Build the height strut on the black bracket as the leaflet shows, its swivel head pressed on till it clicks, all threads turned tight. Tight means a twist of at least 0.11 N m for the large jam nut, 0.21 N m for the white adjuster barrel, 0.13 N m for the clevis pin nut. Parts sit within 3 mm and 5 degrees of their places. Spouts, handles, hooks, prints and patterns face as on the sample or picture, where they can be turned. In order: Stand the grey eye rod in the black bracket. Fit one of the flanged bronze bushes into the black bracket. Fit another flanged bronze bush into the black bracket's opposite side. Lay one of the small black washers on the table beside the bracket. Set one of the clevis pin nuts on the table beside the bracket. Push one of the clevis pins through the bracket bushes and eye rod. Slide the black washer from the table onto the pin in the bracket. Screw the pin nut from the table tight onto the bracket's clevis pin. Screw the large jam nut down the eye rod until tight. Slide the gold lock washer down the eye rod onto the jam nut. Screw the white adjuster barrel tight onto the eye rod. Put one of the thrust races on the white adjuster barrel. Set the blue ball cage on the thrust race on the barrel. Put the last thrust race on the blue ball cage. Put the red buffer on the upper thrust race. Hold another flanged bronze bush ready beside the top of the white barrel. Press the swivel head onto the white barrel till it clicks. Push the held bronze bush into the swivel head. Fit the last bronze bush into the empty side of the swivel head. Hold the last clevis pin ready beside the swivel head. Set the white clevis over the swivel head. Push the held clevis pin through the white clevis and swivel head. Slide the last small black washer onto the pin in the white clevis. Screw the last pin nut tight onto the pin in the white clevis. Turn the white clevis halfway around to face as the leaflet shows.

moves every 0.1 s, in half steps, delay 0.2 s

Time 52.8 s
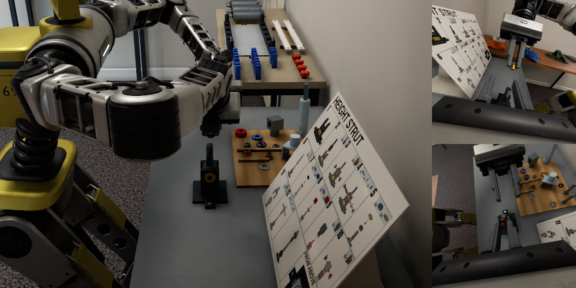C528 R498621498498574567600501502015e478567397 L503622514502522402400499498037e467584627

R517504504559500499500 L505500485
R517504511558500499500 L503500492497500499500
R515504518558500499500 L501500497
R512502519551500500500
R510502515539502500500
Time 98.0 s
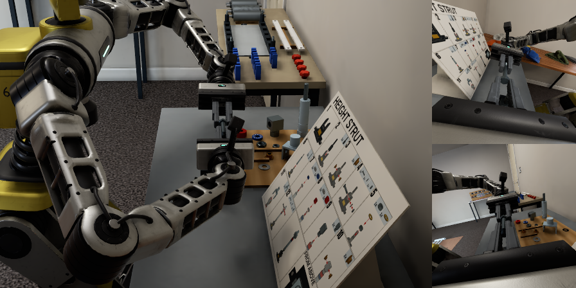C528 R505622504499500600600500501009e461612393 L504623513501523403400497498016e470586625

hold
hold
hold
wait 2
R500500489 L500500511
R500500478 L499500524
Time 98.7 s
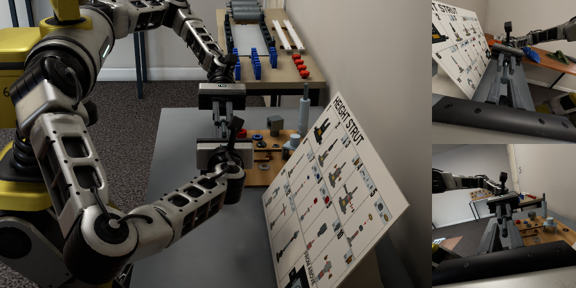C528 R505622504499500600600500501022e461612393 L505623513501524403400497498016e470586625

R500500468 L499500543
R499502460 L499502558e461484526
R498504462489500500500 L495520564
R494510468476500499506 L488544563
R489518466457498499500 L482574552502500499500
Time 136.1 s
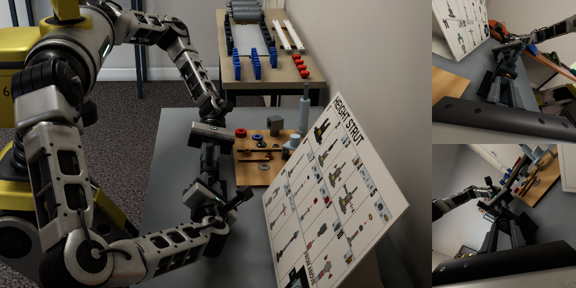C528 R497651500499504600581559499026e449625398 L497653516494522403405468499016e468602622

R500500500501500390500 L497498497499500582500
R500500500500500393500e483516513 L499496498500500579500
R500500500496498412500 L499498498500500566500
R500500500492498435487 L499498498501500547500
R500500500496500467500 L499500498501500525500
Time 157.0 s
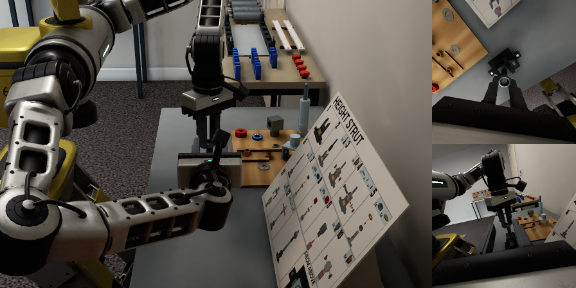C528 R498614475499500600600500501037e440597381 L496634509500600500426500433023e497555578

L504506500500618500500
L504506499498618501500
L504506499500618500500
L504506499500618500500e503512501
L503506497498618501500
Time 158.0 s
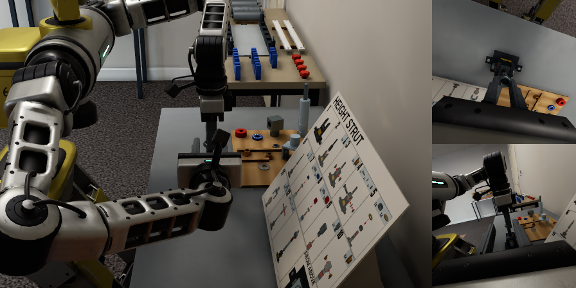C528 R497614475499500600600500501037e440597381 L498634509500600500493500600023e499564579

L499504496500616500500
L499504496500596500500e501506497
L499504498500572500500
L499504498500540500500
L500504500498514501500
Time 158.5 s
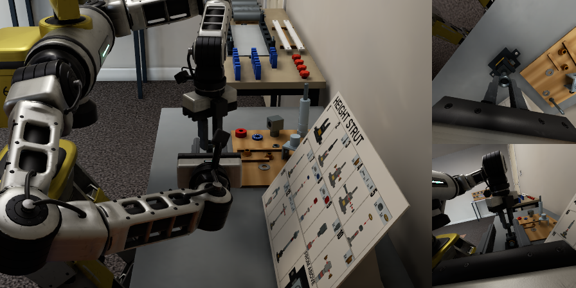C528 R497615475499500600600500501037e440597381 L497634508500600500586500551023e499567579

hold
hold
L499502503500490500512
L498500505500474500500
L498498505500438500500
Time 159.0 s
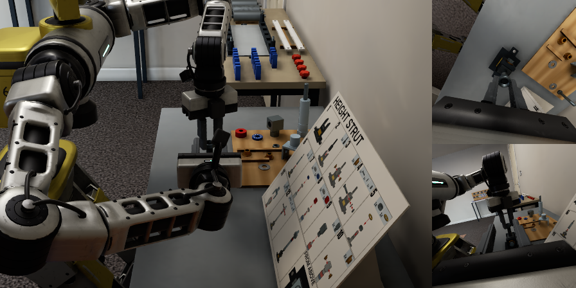C528 R497615475499500600600500501037e440597381 L497634508500600500591500542024e499567579

L499498503500402500500
L500500500500386500500e498486501
L500500500500384500500
L500500500500384500500
L500500500500384500500e497484499
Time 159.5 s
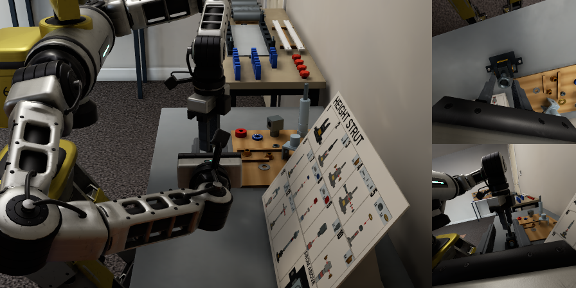C528 R497614475499500600600500501037e440597381 L497634509500600500535500594035e499565580

L500500500500384500500
L500500500500382500500
L500500500500382500500
L500500500500384500500e497484497
L500500500500384500500
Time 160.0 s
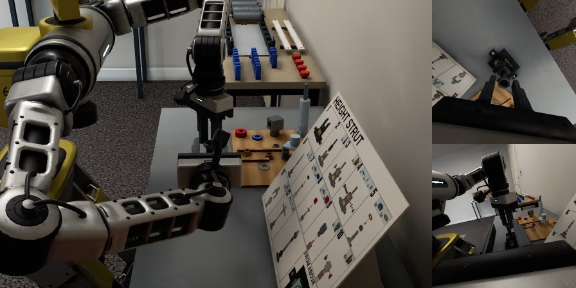C528 R497615475499500600600500501037e440597381 L497634509500600500431500573035e498562579

L500500500500384500500
L500500500500384500500e496482495
L500500500500382500500
L500500500500382500500
L500500500500384500500
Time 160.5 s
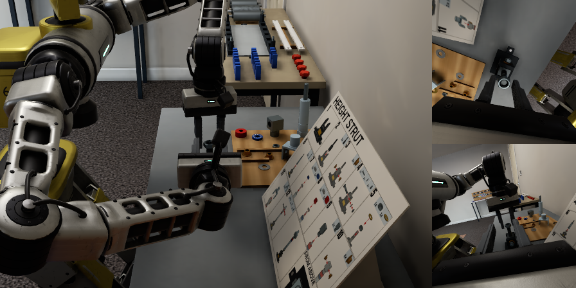C528 R497614475499500600600500501037e440597381 L497634509500600500404500471035e497558578

L500500500500384500500e492476490
L500500500500384500500
L500500500502384499500
L500500500502384499500
L500500500500382500500
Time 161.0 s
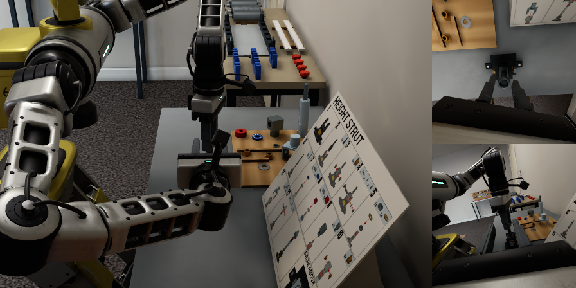C528 R497615475499500600600500501037e440597381 L497634509500600500484500401035e496552576

L500500500500386500500
L500500500500406500500
L500498500500430500500e491478488
L500500500500462500500
L500500500500488500500
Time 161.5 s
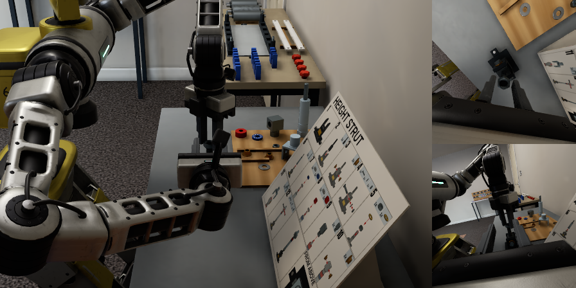C528 R497615475499500600600500501037e440597381 L497634509500600500570500428035e494546573

hold
hold
L500500500500510500485
L500500500500526500500
L500500500500564500500
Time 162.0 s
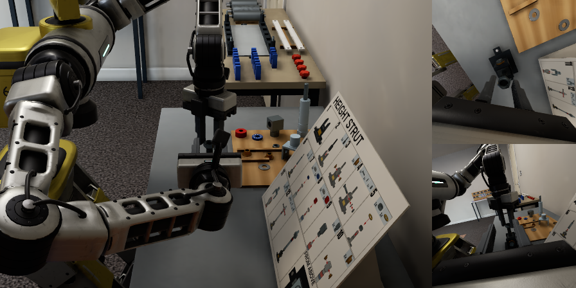C528 R497615475499500600600500501037e440597381 L497634509500600500580500441035e493544572

L500500500500598500500
L500502500500614500500
L500502500500616500495
L500502500500616500500
L500502500500618500500e506518510
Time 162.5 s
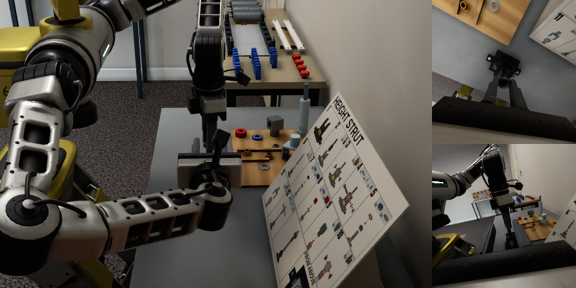C528 R497615475499500600600500501037e440597381 L497634509500600500515500401024e495549574

L500502500500618500500
L500502500500616500500
L500502500498616501500
L500502500498616501500
L500502500500618500500e503514503
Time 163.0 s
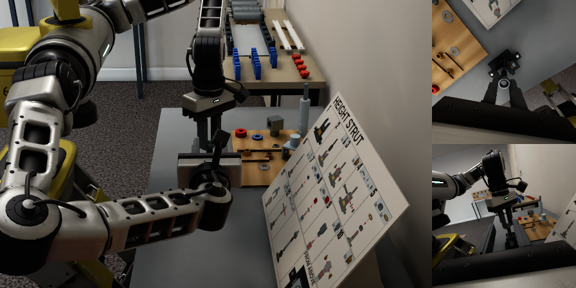C528 R497615475499500600600500501037e440597381 L497634509500600500418500443024e497555577

L502502499500618500500
L502502499500616500500
L502502499500616500500
L502502499500616500500e503512501
L502502499500616500500
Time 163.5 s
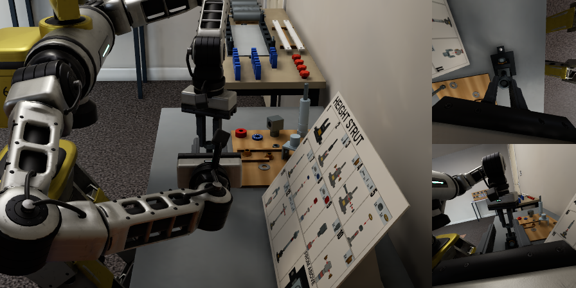C528 R497615475499500600600500501037e440597381 L497635509500600500412500548024e498560579

L502502499500618500500
L502502499500618500500
L502502499500616500500e501506504
L502502499500616500500
L502502499500616500500
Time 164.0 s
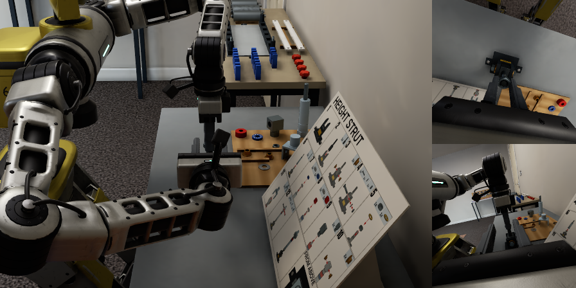C528 R497615475499500600600500501037e440597381 L497635509500600500505500600024e499565579

L502502499500614500500
L502502499500596500500
L502500499500570500500
L500500500500538500500
hold
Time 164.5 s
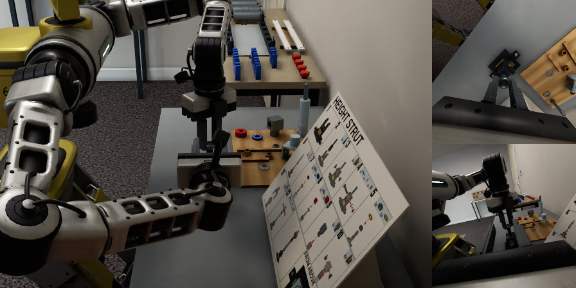C528 R497615475499500600600500501037e440597381 L497635509500600500586500550024e499567580

hold
L500500500500490500512
L500500500500474500500
L500500500500438500500e499490496
L500500500500402500500
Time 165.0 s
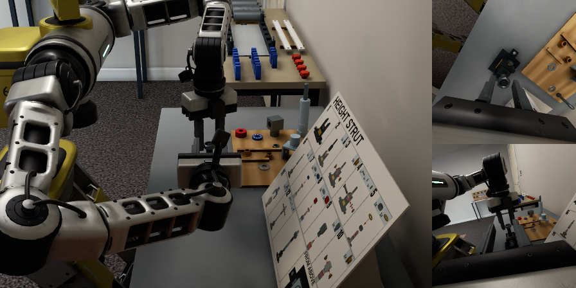C528 R497615475499500600600500501037e440597381 L497635509500600500589500546036e499568580

L500500500500386500500
L500500500500384500500e498486494
L500500500500384500500
L500500500500384500500
L500500500500382500500
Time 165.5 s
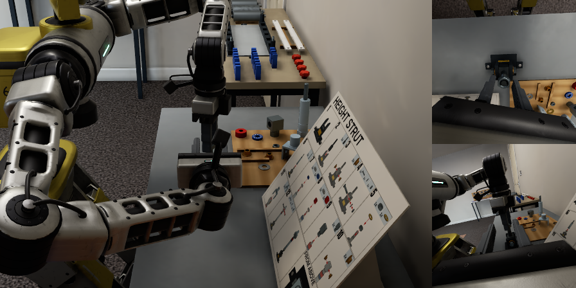C528 R497615475499500600600500501037e440597381 L497635509500600500514500599036e499565580

L500500500500382500500
L500500500500384500500e497482497
L500500500500384500500
L500500500500384500500
L500500500500384500500
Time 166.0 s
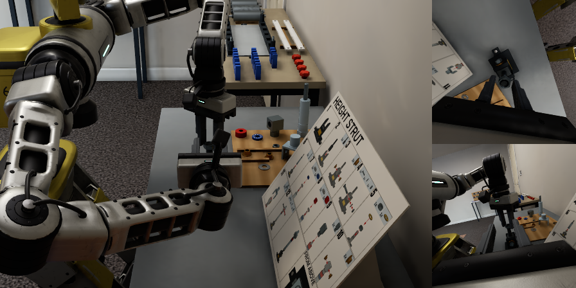C528 R497615475499500600600500501037e440597381 L497635509500600500417500556036e498562579

L500500500500382500500e495482493
L500500500500382500500
L500500500501384502500
L500500500500384500500
L500500500502384499500e495476491
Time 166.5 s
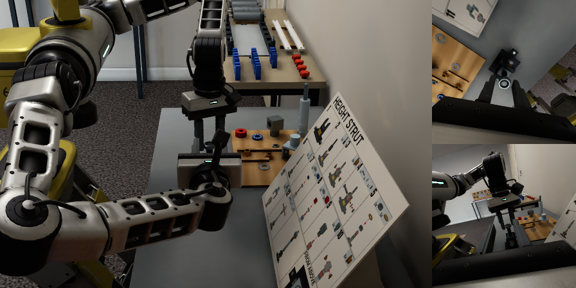C528 R497615475499500600600500501037e440597381 L497635509500600500413500450036e497557578

L500500500500384500500
L500500500500382500500
L500500500500382500500
L500500500500384500500e491474488
L500500500500388500500
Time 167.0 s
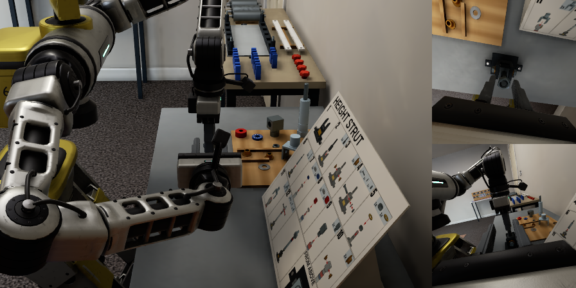C528 R497615475499500600600500501037e440597381 L497635509500600500495500400036e496552576

L500500500500406500500
L500500500500430500500
L500500500501462502500
L500500500501488502500
L500500500500498500500
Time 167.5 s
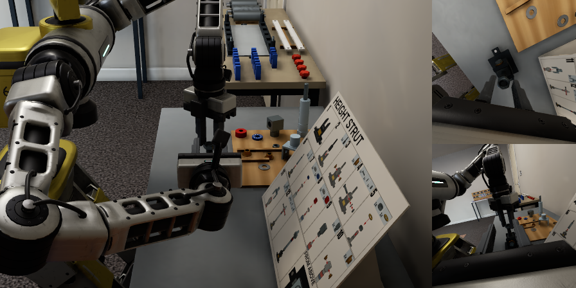C528 R497615475499500600600500501037e440597381 L497635509500600500580500439036e494547573

hold
hold
L500500500500510500484
L500500500500526500500
L500500500500564500500
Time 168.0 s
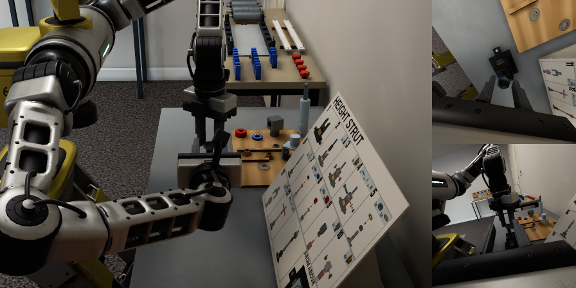C528 R497615475499500600600500501037e440597381 L497635509500600500580500441036e494546573

L500500500500600500500
L500500500500614500500
L500500500500616500495e506518510
L500500500500616500500
L500500500500616500500
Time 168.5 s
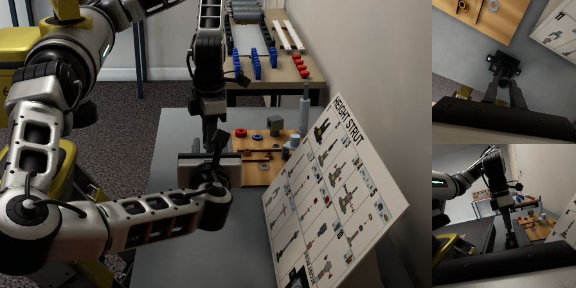C528 R497615475499500600600500501037e440597381 L497635509500600500515500401024e496551575

L500500500500616500500
L500500500500616500500
L500500500498618501500e503514503
L500500500500618500500
L500500500500616500500
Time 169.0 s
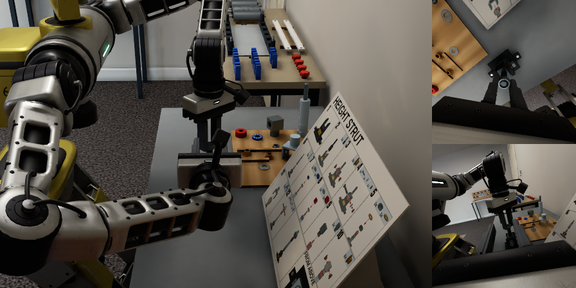C528 R497615475499500600600500501037e440597381 L497635509500600500425500434024e497557577

L500500500500616500500
L500500500500618500500
L502500499500618500500
L502500499500616500500e501510504
L502500499500616500500
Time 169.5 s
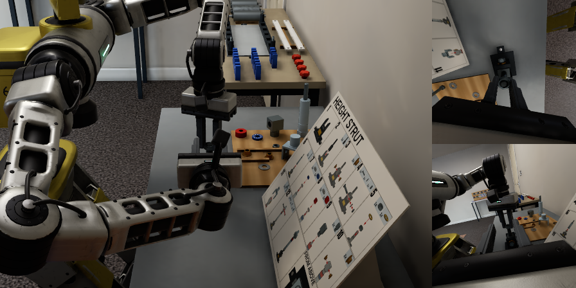C528 R497615475499500600600500501037e440597381 L497636509500600500413500549024e498561578

L502500499500616500500
L502500499500616500500e501508504
L502500499500616500500
L502500499500618500500
L502500499500618500500
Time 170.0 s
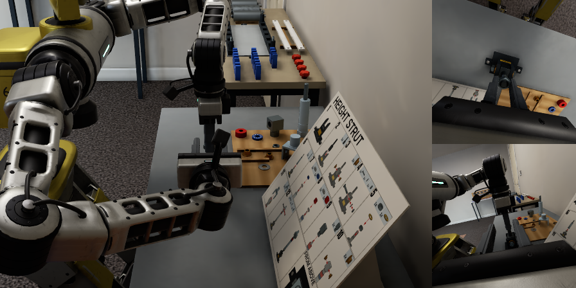C528 R497615475499500600600500501037e440597381 L497636509500600500505500600024e499565579

L502500499500612500500e501506504
L500500500500594500500
L500500500500570500500
L500500500500540500500
hold
